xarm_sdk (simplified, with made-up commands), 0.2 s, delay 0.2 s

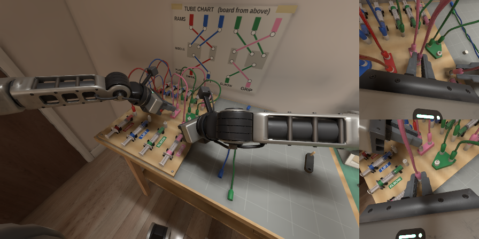R 425 68 62, 53 54 -65, 71 -70 0, 12. L 509 139 66, 54 -54 -65, -71 -71 0, 12. Base. Head 13 43. Camera 121 18 378, 71 16 -68, 22 -98 0
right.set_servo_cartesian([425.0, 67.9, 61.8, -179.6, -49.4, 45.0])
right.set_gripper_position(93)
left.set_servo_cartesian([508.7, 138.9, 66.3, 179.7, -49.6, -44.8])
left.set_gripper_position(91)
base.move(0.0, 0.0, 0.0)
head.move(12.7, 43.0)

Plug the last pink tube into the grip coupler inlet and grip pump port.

right.set_servo_cartesian([424.5, 68.0, 43.8, -179.6, -49.3, 44.9])
right.set_gripper_position(1)
left.set_servo_cartesian([508.1, 138.9, 48.4, 180.4, -49.8, -45.2])
left.set_gripper_position(0)
base.move(0.0, -0.1, 0.0)
